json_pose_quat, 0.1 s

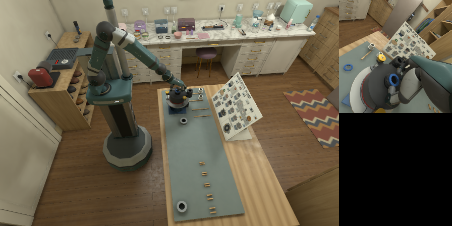R 117 541 1071, 0 0 -100, 13 99 0, 26, tips 16 18 107, 16 75 108, 6 44 73. Base. Camera 985 396 1921, -62 6 -78, 10 99 0
{"arm": {"position": [0.117, 0.541, 1.071], "rotation": [0.000, -0.067, -0.998, -0.001], "gripper": 0.026, "thumb": [0.016, 0.018, 0.107], "index": [0.016, 0.075, 0.108], "middle": [0.006, 0.044, 0.073]}, "base": [0.000, 0.000, 0.000]}

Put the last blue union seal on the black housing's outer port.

{"arm": {"position": [0.109, 0.542, 1.092], "rotation": [0.000, -0.058, -0.998, -0.001], "middle": [0.006, 0.044, 0.074]}}
